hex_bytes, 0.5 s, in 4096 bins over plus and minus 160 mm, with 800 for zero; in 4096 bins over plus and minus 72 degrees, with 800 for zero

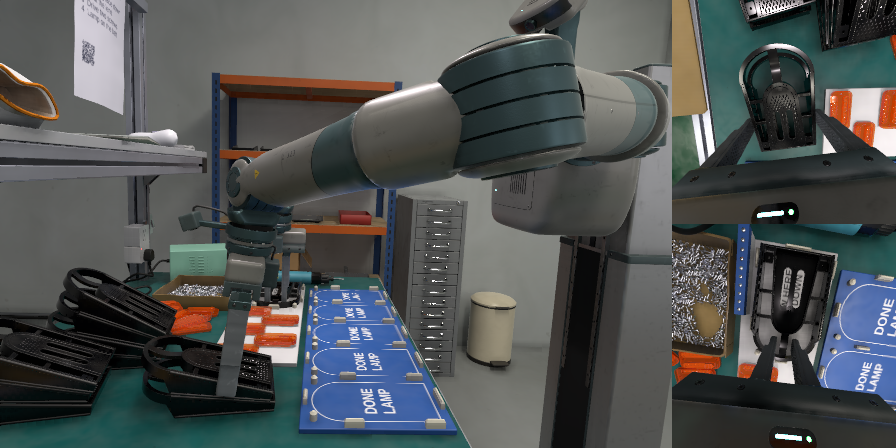R -129 306 948, -1 100 8, 100 0 4, 27. L -140 283 569, -14 99 -2, -17 0 99, 111. Base. Camera 328, 0 13 99, 100 -4 0

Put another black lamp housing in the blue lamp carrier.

8217FB6CF800800800C277FA8096D2800800800380800800800
